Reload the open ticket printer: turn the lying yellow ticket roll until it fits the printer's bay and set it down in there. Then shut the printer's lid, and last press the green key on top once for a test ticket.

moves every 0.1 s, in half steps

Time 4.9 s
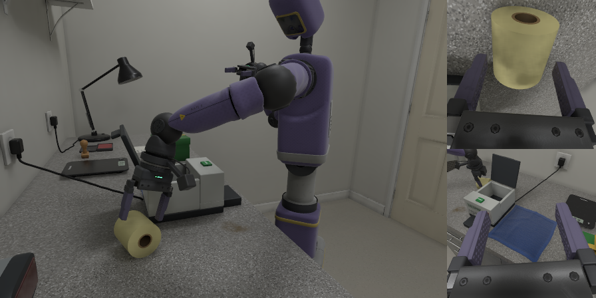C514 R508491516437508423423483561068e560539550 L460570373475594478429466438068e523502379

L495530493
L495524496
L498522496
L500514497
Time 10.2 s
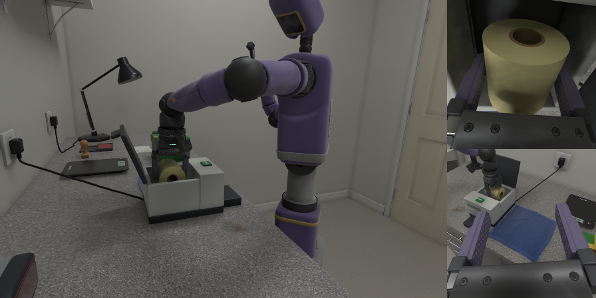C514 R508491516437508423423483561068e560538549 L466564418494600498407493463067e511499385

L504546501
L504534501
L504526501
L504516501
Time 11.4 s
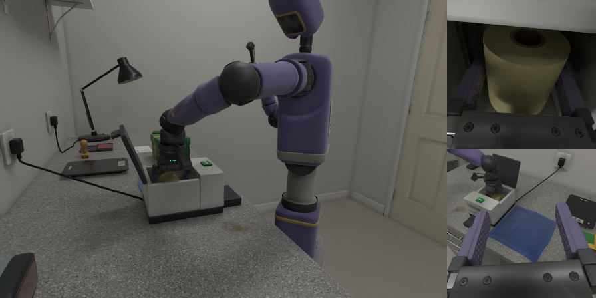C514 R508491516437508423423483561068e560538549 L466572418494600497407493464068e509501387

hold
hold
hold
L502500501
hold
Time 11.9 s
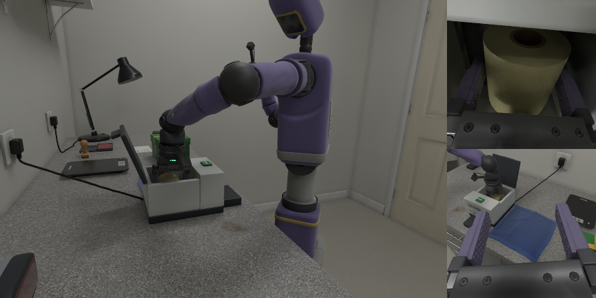C514 R508491516437508423423483561068e560538549 L465573418494600497407494464068e509501388

hold
hold
L504486501
L504472501
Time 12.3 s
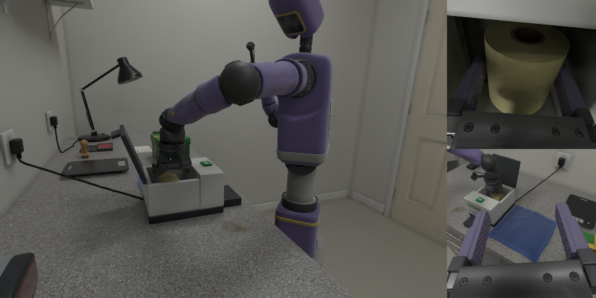C514 R508491516437508423423483561068e560538549 L466571418494600497407494464068e509500387

L504458501
L504444501
L503428500499502502500
L500418500496506502500
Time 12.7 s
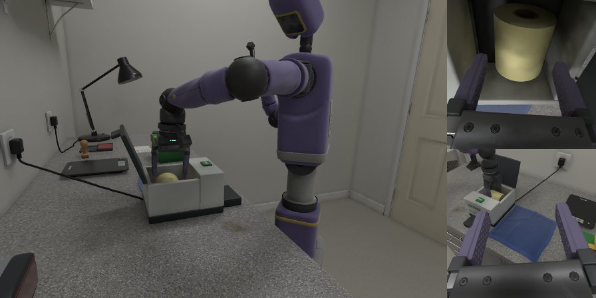C514 R508491516437508423423483561068e560538549 L466560418493600497407493464068e512498385

L494426498493516502500
L490440494489526504500
L485456493485532505500
L485466493483534504500
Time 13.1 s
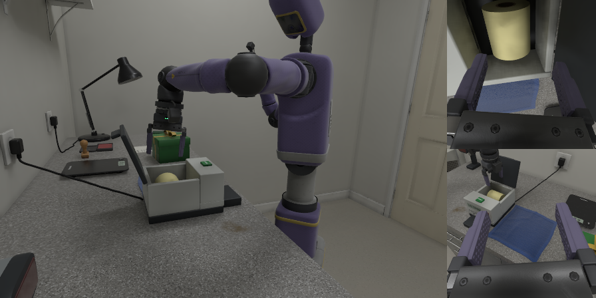C514 R508491516437508423423483561068e560538549 L463546416489599490402487486068e512497385

L485470493483534504500
L485470493485534505500
L485470493485534505500
L485470493485532505500
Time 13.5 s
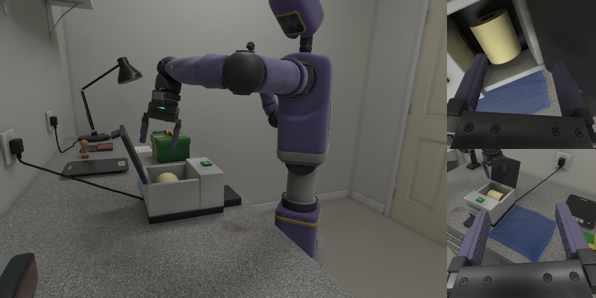C514 R508491516437508423423483561068e560538549 L459539414482597482402484513068e510496386

L482472493485532505500
L482474493485534505500
L482476493485534505500
L482476493485532505500
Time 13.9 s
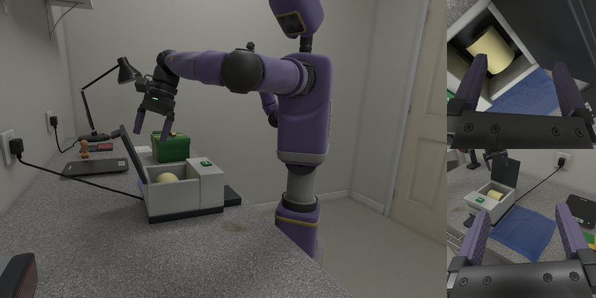C514 R508491516437508423423483561068e560538549 L455534412474594477408484536068e510495387

L481478491485532505500
L481480491485534505500
L480480493485534505500
L478482492485532505500
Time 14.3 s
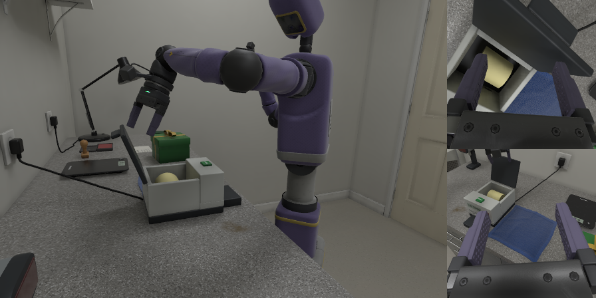C514 R508491516437508423423483561068e560538549 L449530410464590474423487563068e509494387

L478484492485532505500
L480484493485534505500
L478484492486534507500
L478486492485532505500
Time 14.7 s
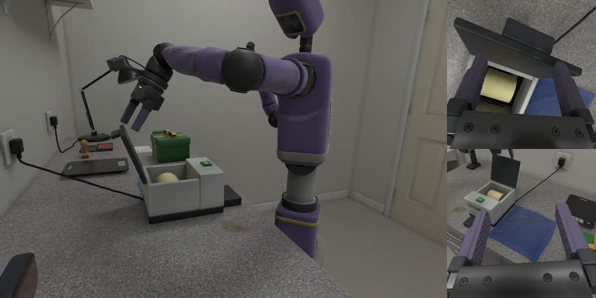C514 R508491516437508423423483561068e560538549 L443527408454585475442493581068e510494386

L480486493485532505500
L480486496488530505500
L485488495489524504500
L490490496492518503500
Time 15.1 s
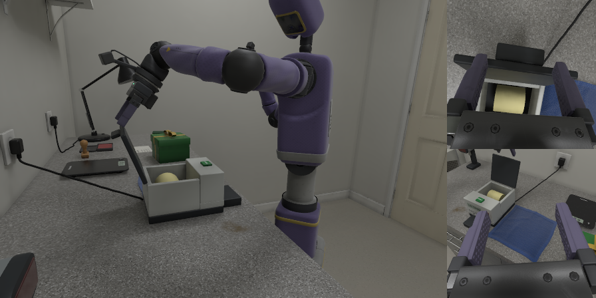C514 R508491516437508423423483561068e560538549 L439524407447582477460500592068e510494386

hold
L502496501499502502500
L504498501
hold
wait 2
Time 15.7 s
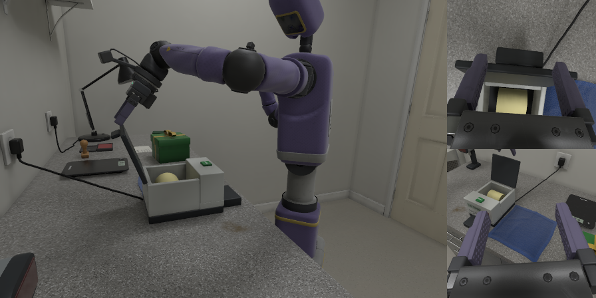C514 R508491516437508423423483561068e560538549 L438524406445581478462500593068e511495386

L494514498
L485530493500500500497
L485536493
L493532496501500498497
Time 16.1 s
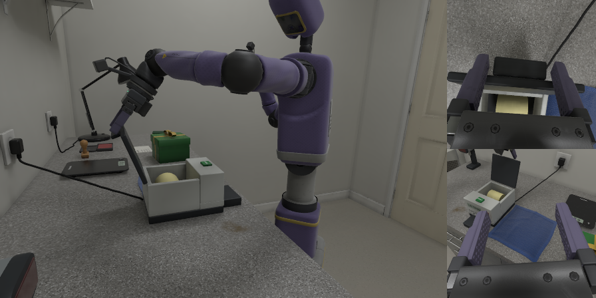C514 R508491516437508423423483561068e560538549 L435530405446581478462500593065e509495387

L515516505503500497500
L534498513502500494497
L545494518502500491500
L547494517504500493497
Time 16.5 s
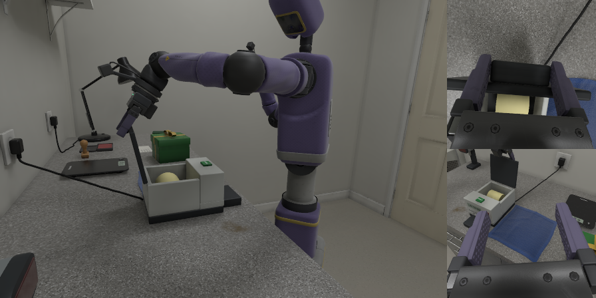C514 R508491516437508423423483561068e560538549 L440531407449583479463501593060e511496386

L544496517505500491500
L544498517504500490500
L545500518505500488496
L548502518505500488500
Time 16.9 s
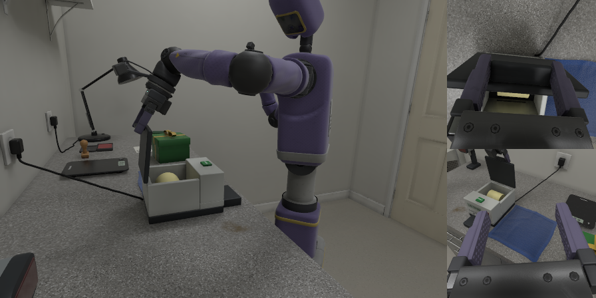C514 R508491516437508423423483561068e560538549 L448530410453586481463500593060e514496384

L555508522506500487509
L561514524506500484500
L564522524507500482500
L563530525506500484500
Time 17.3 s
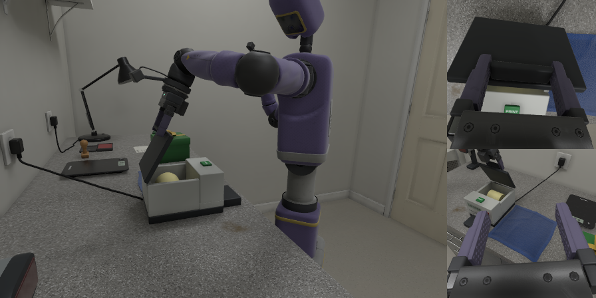C514 R508491516437508423423483561068e560538549 L461533415463592485463500593060e517496382

L560538523506500484500
L554546520507500482500
L544552517505500485500
L536554513505500488500
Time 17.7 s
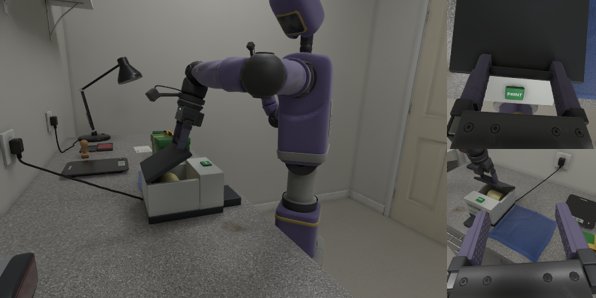C514 R508491516437508423423483561068e560538549 L472543420472595489463500593060e519497381

L528552511
L520544507
L513532503
L509524502500500500510
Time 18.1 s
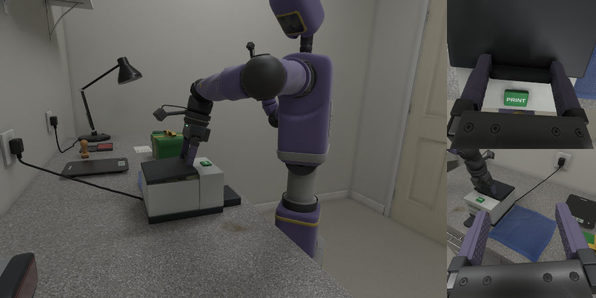C514 R508491516437508423423483561068e560538549 L476553422476597490463500593060e519498381

L507520501500500500500
L506518500
L506514500
L505512497
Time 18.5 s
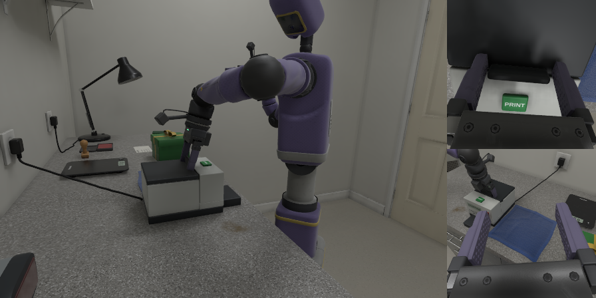C514 R508491516437507423423483561068e560538549 L476555422475596490463500593068e519498381

hold
hold
hold
hold
L511492502502500491500
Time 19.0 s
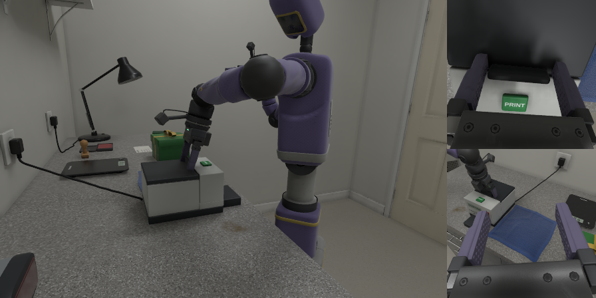C514 R508491516437508423423483561068e560538549 L476555422476597490463500593068e519498381

L520476507505500485500
L534476513509500481500
L547486517510500477500
L544494517508500478500
